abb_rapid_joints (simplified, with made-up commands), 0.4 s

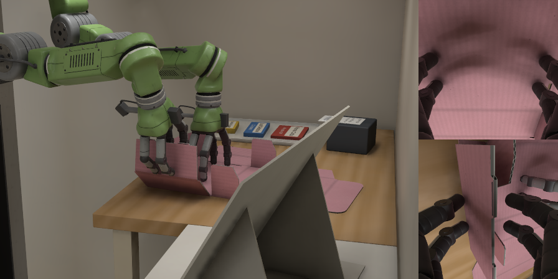R joints 8 -7 82 25 69 -124 -46, 545 -157 85, 5 43 -90, 7 90 43, 45, tips 19 -34 146, 18 27 145, -18 26 145, -18 -33 146. L joints -19 13 51 32 40 -118 -36, 565 25 16, 1 0 -100, 9 100 0, 114, tips 19 65 147, 18 -64 146, -18 -65 147, -18 65 147. Torso joints 706. Base. Camera 1074 -1336 464, -34 91 -25, 94 35 0
T_ROB_R: MoveAbsJ [8.4,-6.8,81.7,24.8,69.4,-124.1,-46.1], v10, fine, tool0;
T_ROB_R: g_MoveTo 44.6;
T_ROB_R: Set_thumb [18.6,-33.6,145.9];
T_ROB_R: Set_index [18.4,27.0,144.9];
T_ROB_R: Set_middle [-18.4,26.4,145.5];
T_ROB_R: Set_ring [-18.4,-33.0,146.1];
T_ROB_L: MoveAbsJ [-19.5,13.1,51.2,32.3,39.9,-118.3,-35.7], v10, fine, tool0;
T_ROB_L: g_MoveTo 113.6;
T_ROB_L: Set_thumb [18.7,65.2,146.8];
T_ROB_L: Set_index [18.4,-64.5,146.3];
T_ROB_L: Set_middle [-18.4,-65.4,146.5];
T_ROB_L: Set_ring [-18.4,65.1,146.7];
Set_torso [705.7];
Set_base [0.0,0.0,0.0];

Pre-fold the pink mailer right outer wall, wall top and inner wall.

T_ROB_R: MoveAbsJ [7.0,1.5,75.8,23.5,64.1,-121.2,-46.7], v100, fine, tool0;
T_ROB_R: g_MoveTo 32.6;
T_ROB_R: Set_thumb [18.6,-25.6,146.6];
T_ROB_R: Set_index [18.4,22.5,147.0];
T_ROB_R: Set_middle [-18.4,20.8,147.0];
T_ROB_R: Set_ring [-18.4,-25.6,146.2];
T_ROB_L: MoveAbsJ [-19.3,12.9,49.8,32.4,39.3,-116.5,-36.7], v30, fine, tool0;
T_ROB_L: g_MoveTo 118.2;
T_ROB_L: Set_thumb [19.2,65.4,147.2];
T_ROB_L: Set_index [18.4,-68.5,146.2];
T_ROB_L: Set_middle [-18.4,-64.4,146.5];
T_ROB_L: Set_ring [-18.4,63.1,147.5];
Set_torso [704.9];
Set_base [-0.1,0.0,0.0];
